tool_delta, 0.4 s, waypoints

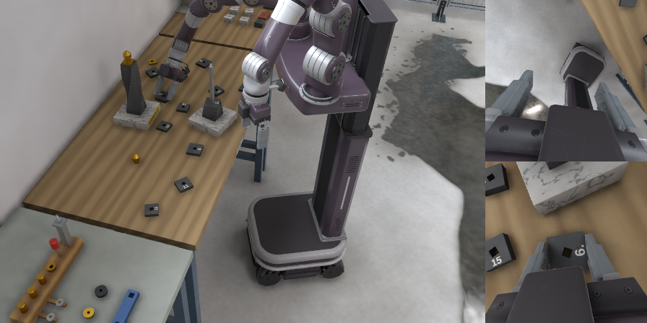R -312 1206 1600, -33 75 -58, -87 -1 50, 55. L 49 902 1021, -1 100 0, -43 0 90, 94. Base. Camera 1224, 1 71 71, 100 -2 0

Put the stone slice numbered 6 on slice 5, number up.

R596426411524501472491 L500500500 B500500500
